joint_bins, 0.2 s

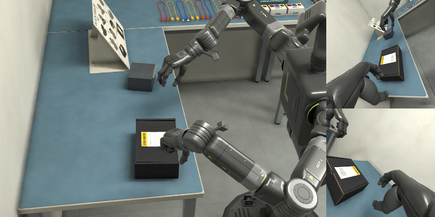R joints 125 57 -117 120 53 -34 60, 526 -140 193, 37 21 -91, 79 44 42, 45, tips 15 17 125, 23 76 126, 6 77 126, -10 40 66, -21 39 60. L joints 89 57 -63 91 106 -75 -27, 520 245 193, 4 -7 -100, -49 87 -8, 40, tips 15 -19 124, 24 -74 125, 6 -75 125, -10 -40 66, -22 -39 60. Torso joints 247. Base. Camera 616 1187 1175, -4 -77 -64, -100 4 1

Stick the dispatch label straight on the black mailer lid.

done
